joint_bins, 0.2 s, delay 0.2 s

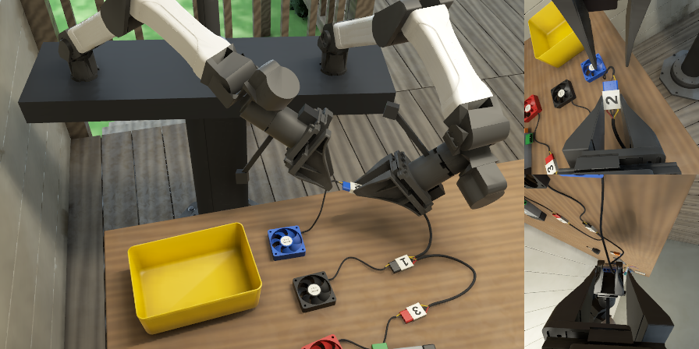R joints 48 55 55 11 71 -28, 486 224 107, 30 82 -48, -95 20 -25, 43. L joints -17 55 57 82 44 50, 502 283 101, 5 -74 -67, -95 17 -25, 23. Camera 1116 80 808, -68 3 -74, 4 100 0

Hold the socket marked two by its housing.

128 128 128 128 128 128 146 128 128 128 128 128 128 43
